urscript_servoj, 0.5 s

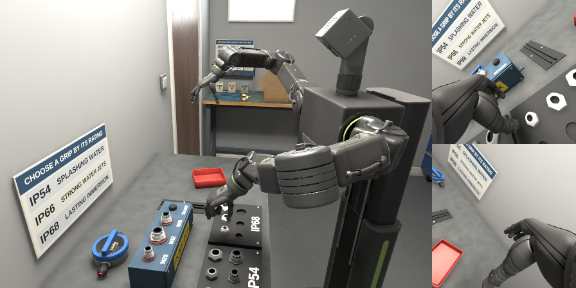R joints 4 109 14 119 95 -65 36, 446 -352 315, 0 0 -100, 100 0 0, 81, tips 13 -10 103, 18 89 104, 3 90 105, -11 90 102, -24 88 86. L joints 99 39 -120 130 39 -67 98, 438 84 69, 0 0 -100, -98 19 0, 30, tips 13 -10 105, 12 -68 105, 6 -37 62, -8 -33 55, -18 -33 50. Torso joints 752. Base. Camera 522 782 590, -10 -92 -38, -99 10 1
servoj([0.0738, 1.9109, 0.2504, 2.0846, 1.6631, -1.1337, 0.6322]) # right
rq_move(0) # right
set_thumb([0.013, -0.010, 0.103]) # right
set_index([0.018, 0.089, 0.104]) # right
set_middle([0.003, 0.090, 0.105]) # right
set_ring([-0.011, 0.090, 0.102]) # right
set_little([-0.024, 0.088, 0.086]) # right
servoj([1.7245, 0.6761, -2.0892, 2.2749, 0.6815, -1.1658, 1.7024]) # left
rq_move(161) # left
set_thumb([0.013, -0.010, 0.105]) # left
set_index([0.012, -0.068, 0.105]) # left
set_middle([0.006, -0.037, 0.062]) # left
set_ring([-0.008, -0.033, 0.055]) # left
set_little([-0.018, -0.033, 0.050]) # left
set_torso([0.752])
set_base([0.000, 0.000, 0.0000])

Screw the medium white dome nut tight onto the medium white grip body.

servoj([0.0751, 1.9078, 0.2475, 2.0876, 1.6588, -1.1327, 0.6344]) # right
servoj([1.6772, 0.5667, -2.1176, 2.3020, 0.6416, -1.3295, 1.9532]) # left
rq_move(162) # left
set_little([-0.017, -0.033, 0.049]) # left
set_torso([0.754])
set_base([0.000, 0.000, 0.0002])
